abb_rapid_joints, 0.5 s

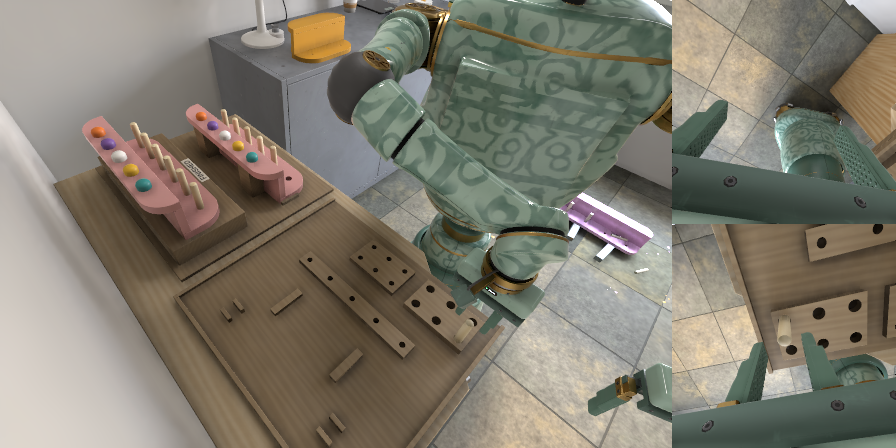R joints 103 3 -111 88 122 -83 127, 434 33 112, 0 0 -100, -36 -93 0, 36. L joints 76 49 -74 95 114 -112 81, 498 278 111, 0 0 -100, 0 -100 0, 110. Torso joints 368. Base. Camera 797 -83 638, -63 -25 -74, -42 91 5
T_ROB_R: MoveAbsJ [102.6,3.3,-111.0,88.3,121.6,-82.7,127.4], vmax, fine, tool0;
T_ROB_R: g_MoveTo 36.4;
T_ROB_L: MoveAbsJ [75.6,48.8,-74.1,94.8,113.6,-111.9,80.5], vmax, fine, tool0;
T_ROB_L: g_MoveTo 110.0;
Set_torso [368.1];
Set_base [0.0,0.0,0.0];

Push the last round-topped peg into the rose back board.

T_ROB_R: MoveAbsJ [99.8,2.7,-112.2,87.0,118.5,-80.8,126.8], vmax, fine, tool0;
